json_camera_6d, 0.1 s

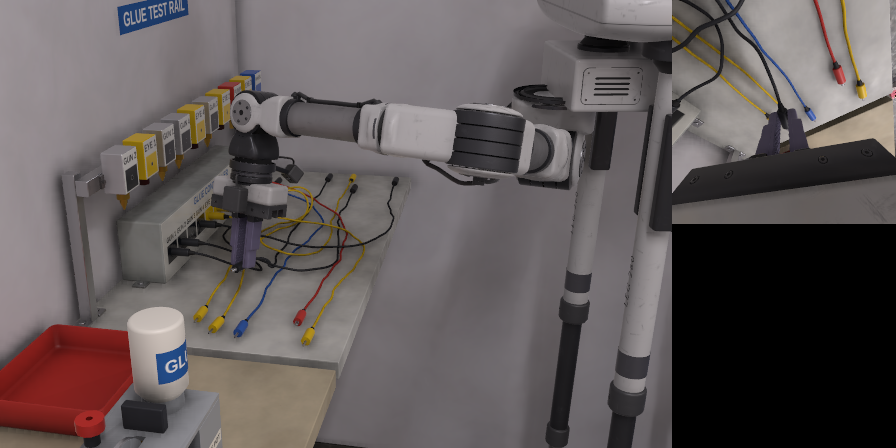R -143 53 1233, -12 98 17, 84 19 -51, 12. Base. Camera 573, -1 -93 -36
{"arm": {"position": [-0.143, 0.053, 1.233], "rotation": [0.529, -0.087, 0.844, 0.841, 0.190, -0.507], "gripper": 0.012}, "base": [0.000, 0.000, 0.000]}

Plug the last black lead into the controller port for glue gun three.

{"arm": {"position": [-0.146, 0.021, 1.259], "rotation": [0.717, -0.031, 0.696, 0.678, 0.260, -0.687], "gripper": 0.000}, "base": [0.000, 0.000, 0.000]}
